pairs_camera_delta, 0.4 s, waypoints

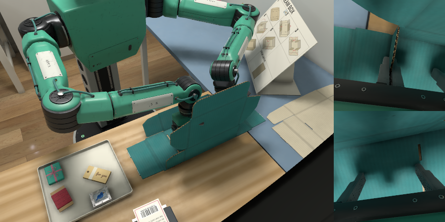R 86 98 950, 10 80 59, -88 34 -32, 100. L 228 41 990, 17 86 48, -87 36 -33, 2. Base. Camera 1585, 1 -67 -74

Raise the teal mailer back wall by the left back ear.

R: position x=-1 y=+9 z=+10 rotation rx=+0.3 ry=-0.8 rz=-0.1 grip=+1 | L: position x=+2 y=+15 z=+11 rotation rx=+0.8 ry=-0.1 rz=+0.8 grip=+1 | base forward=+0 left=+0 turn_left=+0.0
